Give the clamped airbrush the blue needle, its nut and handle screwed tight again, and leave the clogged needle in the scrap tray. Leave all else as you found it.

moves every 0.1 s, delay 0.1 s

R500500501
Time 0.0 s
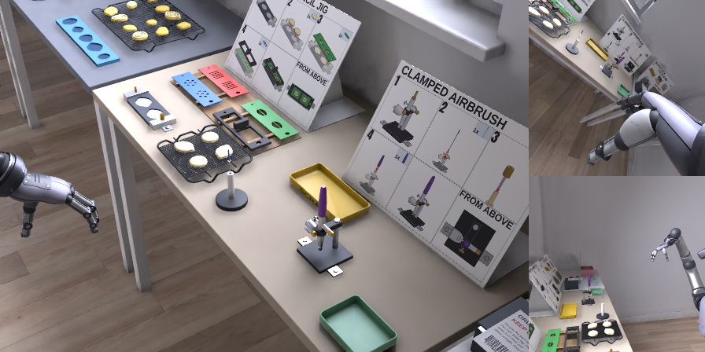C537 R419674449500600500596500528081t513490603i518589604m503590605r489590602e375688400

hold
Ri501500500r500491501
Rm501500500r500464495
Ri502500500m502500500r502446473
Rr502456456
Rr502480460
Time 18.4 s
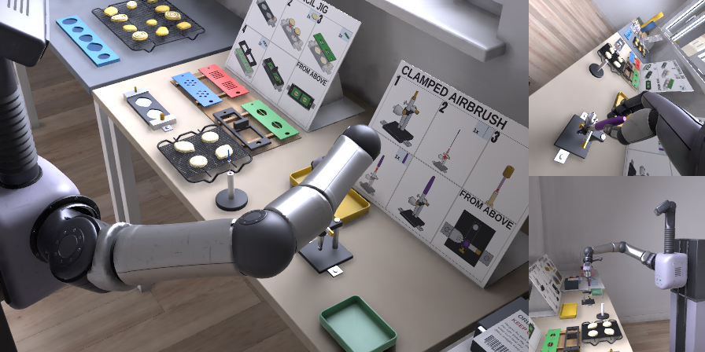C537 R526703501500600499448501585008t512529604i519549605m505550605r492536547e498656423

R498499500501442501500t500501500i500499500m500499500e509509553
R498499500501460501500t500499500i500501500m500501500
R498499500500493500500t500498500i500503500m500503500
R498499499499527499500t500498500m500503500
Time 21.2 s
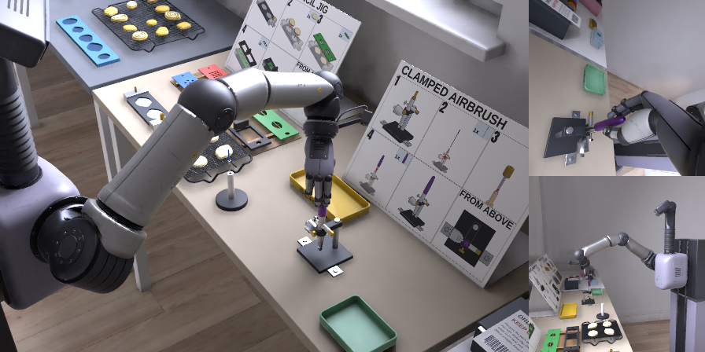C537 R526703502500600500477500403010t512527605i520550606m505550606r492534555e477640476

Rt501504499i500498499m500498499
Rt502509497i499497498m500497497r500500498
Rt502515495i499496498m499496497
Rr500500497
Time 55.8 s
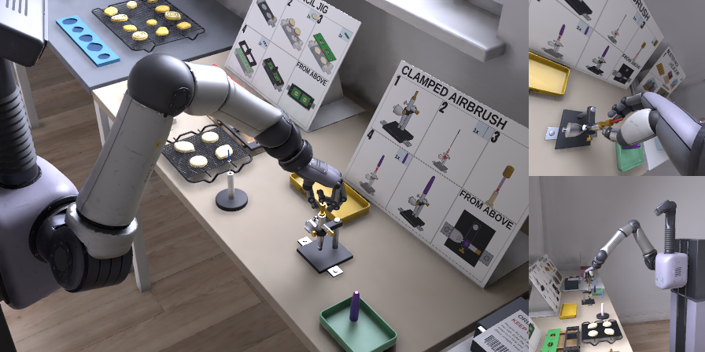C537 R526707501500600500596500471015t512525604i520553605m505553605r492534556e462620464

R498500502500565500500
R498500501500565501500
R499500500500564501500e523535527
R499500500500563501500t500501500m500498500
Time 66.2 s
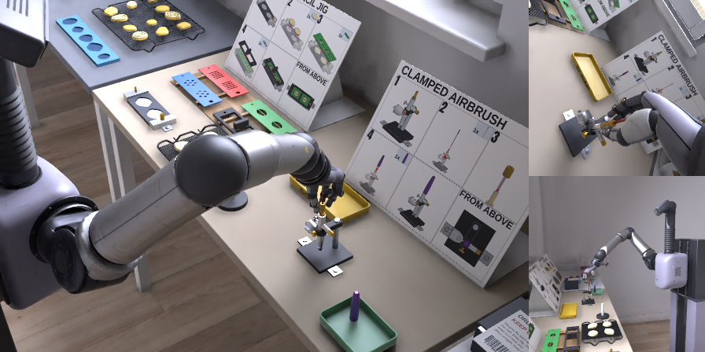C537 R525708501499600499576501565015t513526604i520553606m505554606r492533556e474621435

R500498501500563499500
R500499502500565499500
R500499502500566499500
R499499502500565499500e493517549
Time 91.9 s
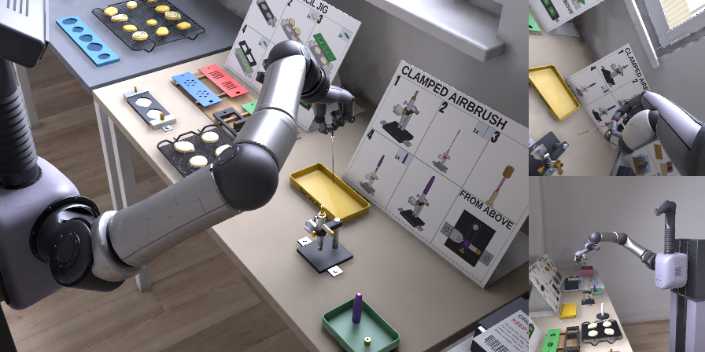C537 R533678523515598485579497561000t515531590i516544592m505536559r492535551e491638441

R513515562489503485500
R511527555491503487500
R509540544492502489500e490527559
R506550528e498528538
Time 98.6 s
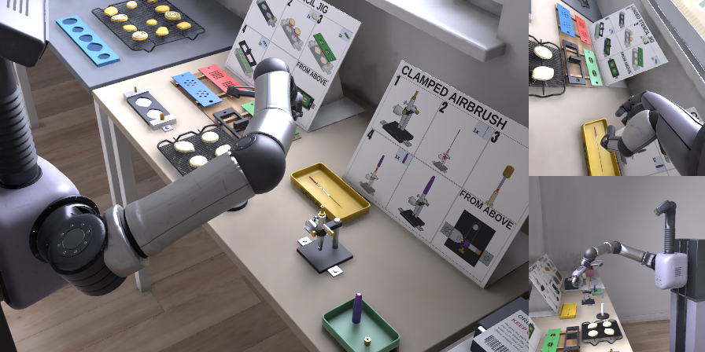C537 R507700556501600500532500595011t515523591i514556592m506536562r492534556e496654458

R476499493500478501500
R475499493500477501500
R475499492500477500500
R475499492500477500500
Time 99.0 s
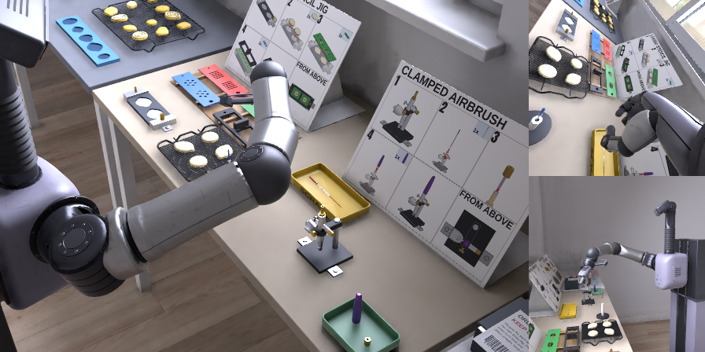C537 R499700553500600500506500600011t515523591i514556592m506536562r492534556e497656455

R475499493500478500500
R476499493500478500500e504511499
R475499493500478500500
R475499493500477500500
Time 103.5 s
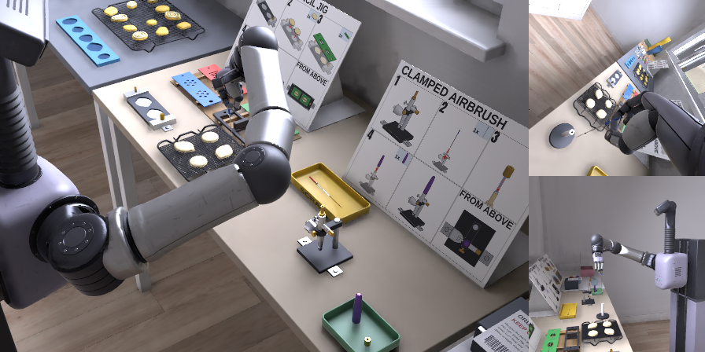C537 R483678544500600501454499589000t514531590i516543592m505537558r492535551e497653453

R528489471502522500500
R528497471502523500500
R528499472502523500500
R527499472502523500500
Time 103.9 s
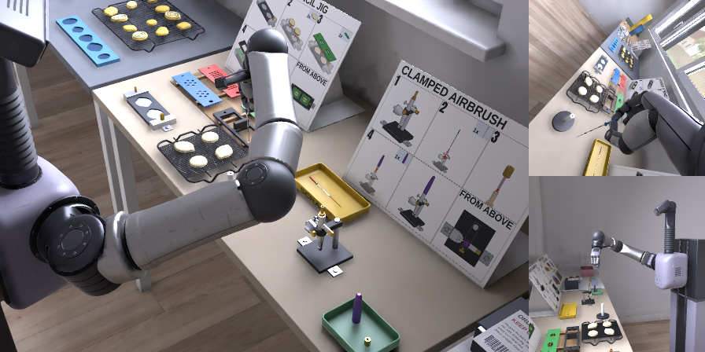C537 R493676534501600503479497598000t514531590i516543592m505537558r492535551e498652439

R528499472502523500500
R528500471502523500500e499505467
R528500471502522499500
R528499472502522499500
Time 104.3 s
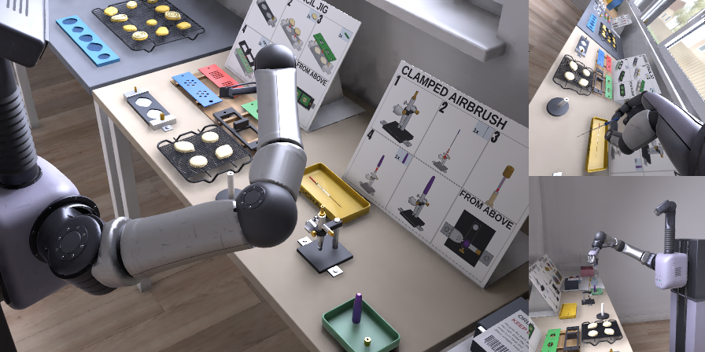C537 R503676524502600506507494600000t514531590i516543592m505537558r492535551e498653427

R528499472501523499500
R527499472501523500500
R527499472502523500500
R528499472502523500500
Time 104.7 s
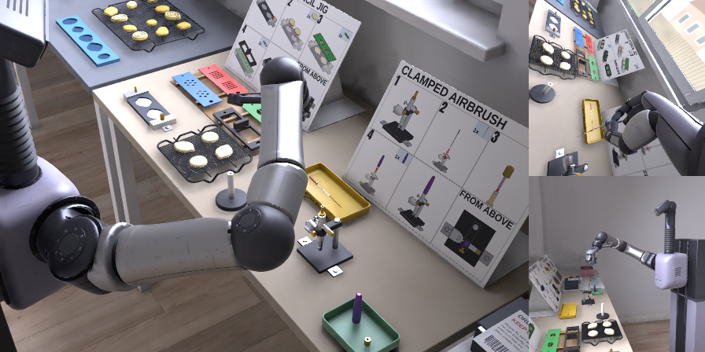C537 R513676515504600507533492594000t514531590i516543592m505537558r492535551e496655418

R528499472502522500500
R527499473502521499500e497510482
R524500475501520499500
R519504480501516499500
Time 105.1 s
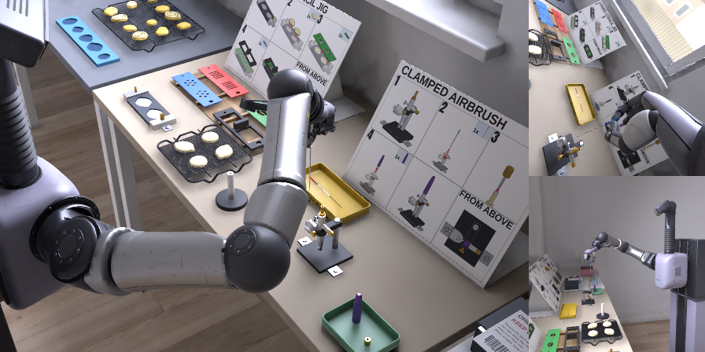C537 R523676505506599508556490582000t514531590i516543592m505537558r492535551e495657412

R512507487501511500500
R506506493500506500500
hold
hold
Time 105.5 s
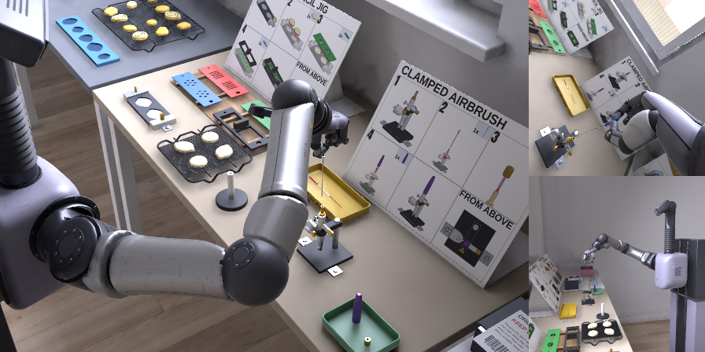C537 R526678501507599508564489576000t514531590i516543592m505537558r492535551e495659409

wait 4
R499499502
hold
R500500501
hold
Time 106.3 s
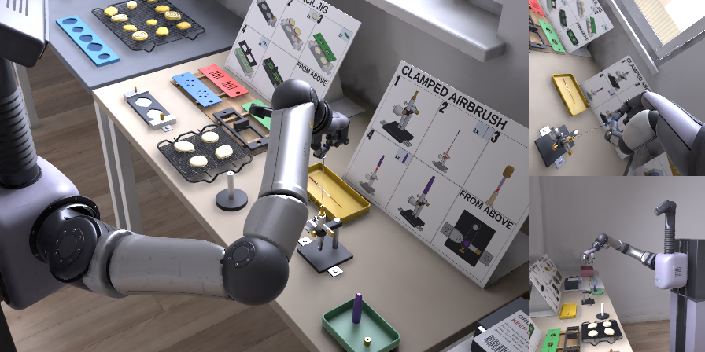C537 R526678502507599508564489576000t514531590i516543592m505537558r492535551e495659410

hold
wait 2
R499500501
R499502502
R498504502
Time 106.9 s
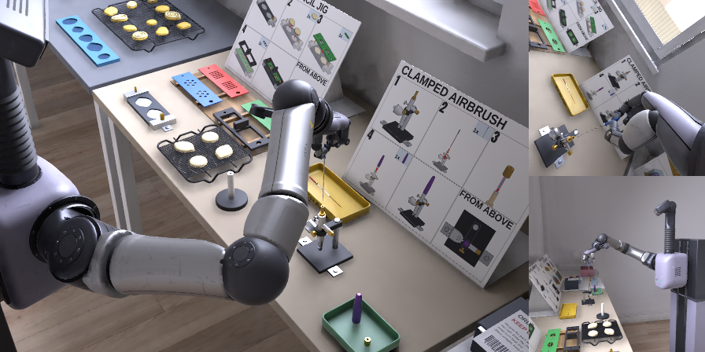C537 R527678502507599508564489576000t514531590i516543592m505537558r492535551e495659410

R498505502
R499505501
R499506500
R499506500
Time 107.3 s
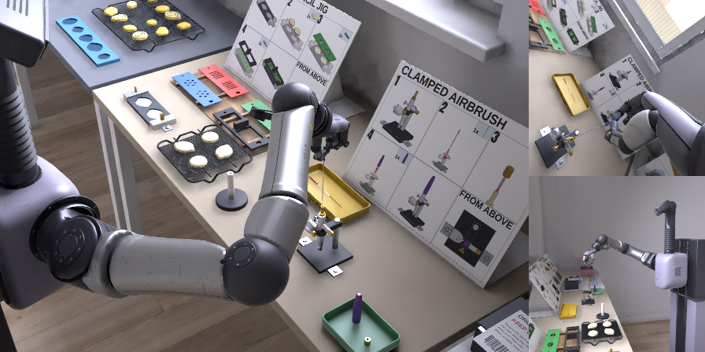C537 R527680502507599508564489576000t514531590i516543592m505537558r492535551e495659409

R499506500
R499505501
R499505501
R499504501
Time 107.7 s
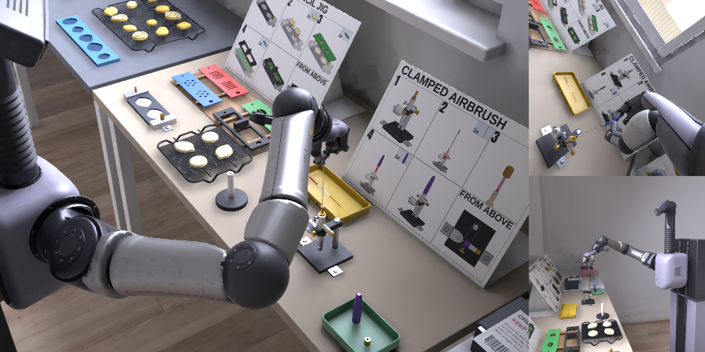C537 R526682502507599508564489576000t514531590i516543592m505537558r492535551e495660409

hold
hold
hold
R500507499501500501500
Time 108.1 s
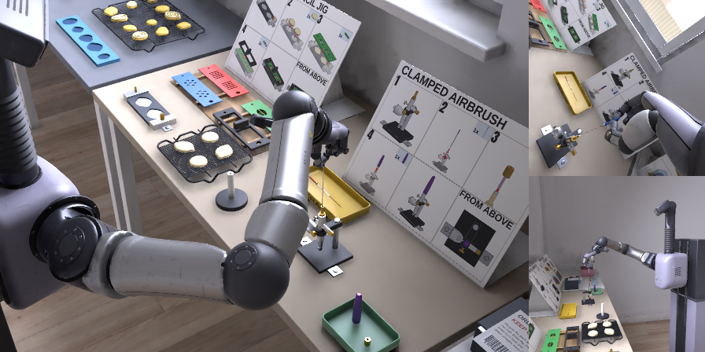C537 R527683502507599508564489576000t514531590i516543592m505537558r492535551e495660409

R500514498502500501500
R501522498502500501500
R500525499
R500527500
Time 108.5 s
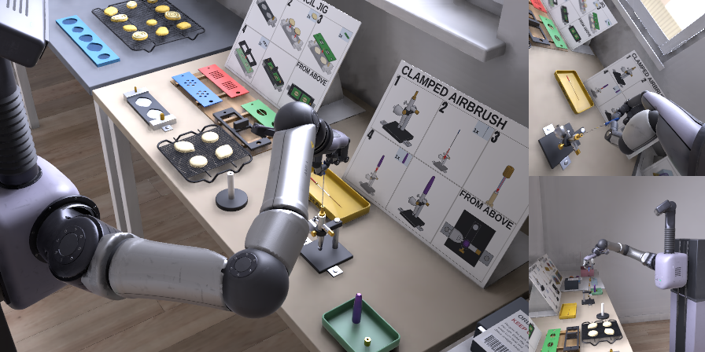C537 R527689501506599510564489576000t514531590i516543592m505537558r492535551e495663407

R499528500
R499528500
R499528500
R499525501
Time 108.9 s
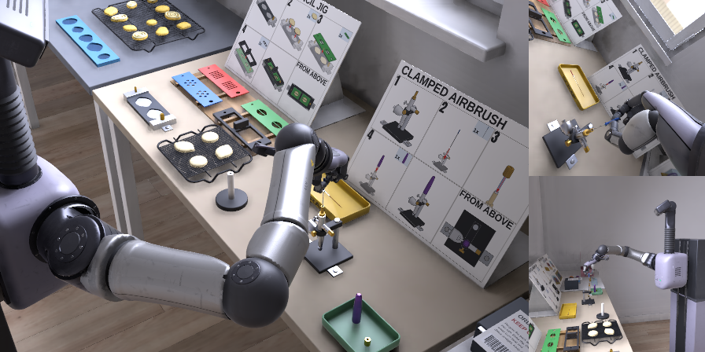C537 R527699501506599510564489576000t514531590i516543592m505537558r492535551e494666406

R499521501
R499516500
R499510500
R499505500
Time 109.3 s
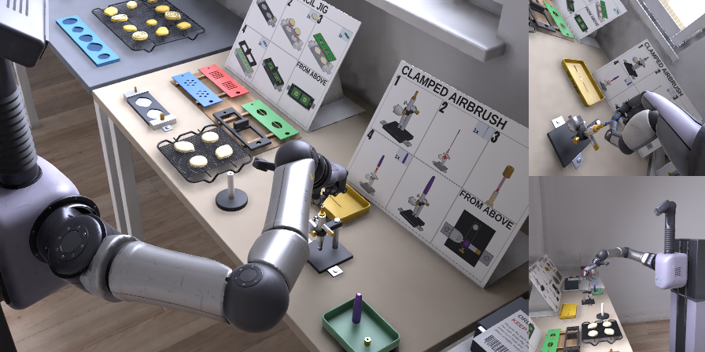C537 R527706501506599510564488576000t514531590i516543592m505537558r492535551e495667405

Rt501502500
Rt500501500i500499500
Rt500499500i500501500
R499500501t500497500i500502500
Rt500496500i500504500
Rt500495500i499505500
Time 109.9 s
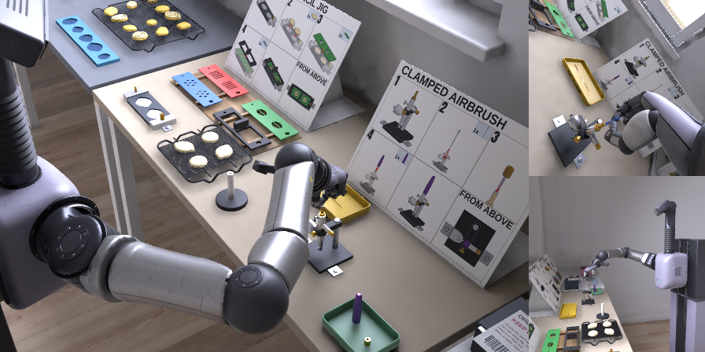C537 R527706501506599510564489576000t514530590i516545592m505537558r492535551e495668405

Rt500495500i499508500m500500502r500499502
Rt500498500m500499503r500499503
Rr500499503
Rm500500503r500500502
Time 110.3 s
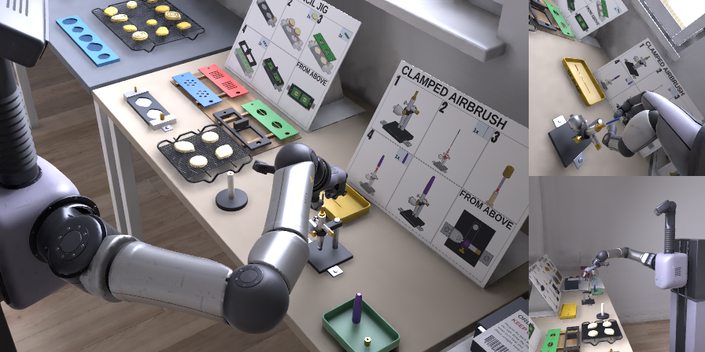C537 R527706501506599510564489576006t514525590i515553592m505536560r492534553e495667405

hold
Ri500500499r500500501
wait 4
R499489500
R499479500t500495500i499505500
R499473501497500502500t500492501i499507500
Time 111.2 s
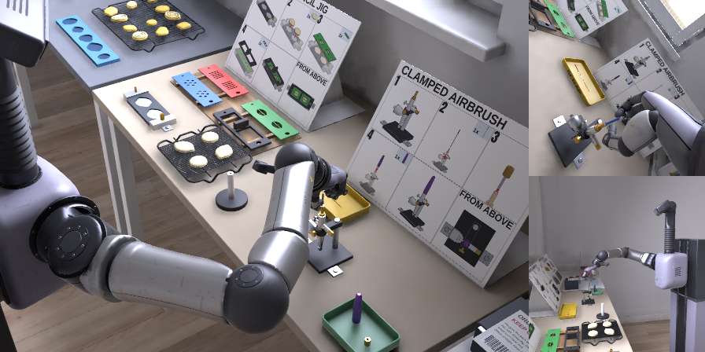C537 R527705501506599510564489576007t514526590i515554591m505536562r492534555e494667405

R500472502493500504500
R500477502492500505500t499496500e504488514
R499482502493500504500e504491514
R499490501495500502500
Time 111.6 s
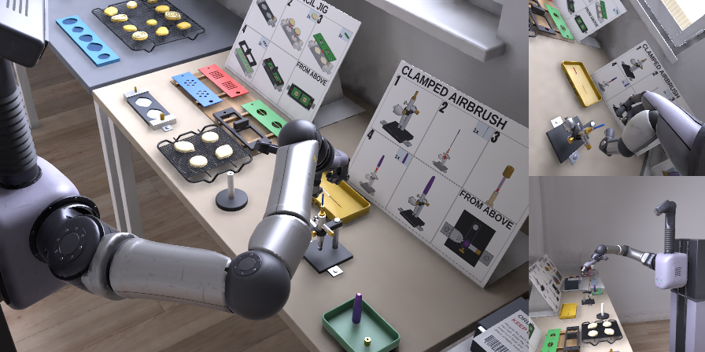C537 R527696502502600503565496576018t514518591i514560591m505536562r492534555e496663410

hold
hold
hold
hold
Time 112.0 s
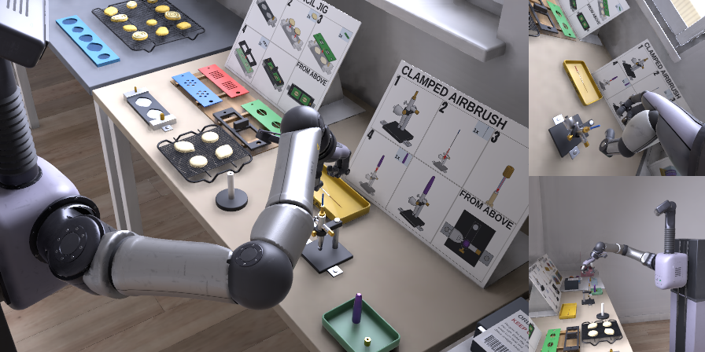C537 R527694501500600500565500576018t513518591i514560591m505536562r492534555e496662411

Rt501498503i500504505m500500504
Rt501491510i501512512m499504519
Rt500480513i501522512m499524536
Rt501475509i505520508m500544537
Rt499480503i504513502m501544523
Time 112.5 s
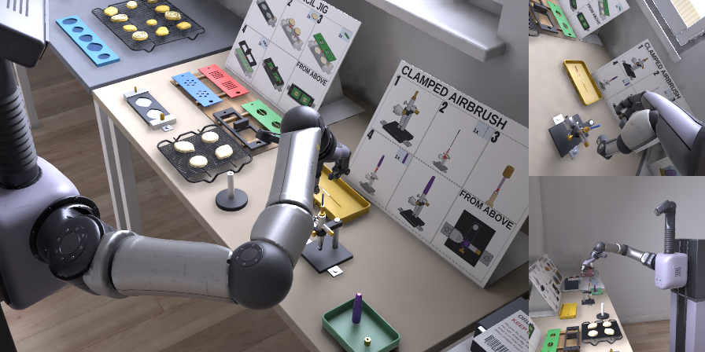C537 R527694502500600500565500576056t514500604i516582605m504556598r492534555e496662411

Ri504506500m501529507
Rt498496499i502504499m501516500
hold
Rm500505500
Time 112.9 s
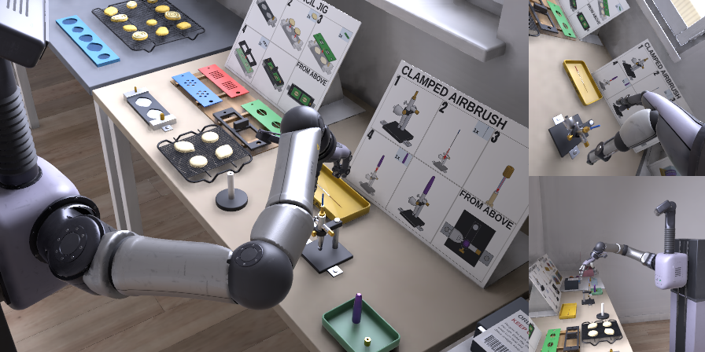C537 R527694502500600500565500576081t513489603i520589604m505588605r492534555e496662411

hold
R501499495500503500500t500513501i500492501m500491500
R503499485500509500500t500517501i500488501m500488500
R507500470500516500500t500515501i500487501m500488500
R511501457500523500500t500512500i500489500m500488500
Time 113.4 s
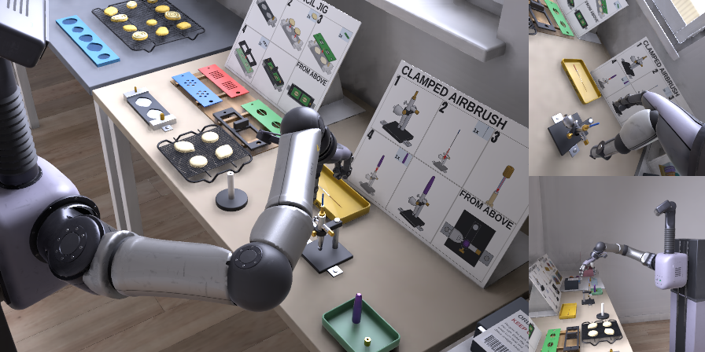C537 R528694499500600500569500572065t513502604i519579605m505580605r492534555e495663408

R514502447500527500500t500514500i500489500m500488500
R516502442500530500500t500514500i500490500m500488500
R516502440500531500500t500512500i500489500m500488500
R516502440500532500500t500503500i500488500m500489500
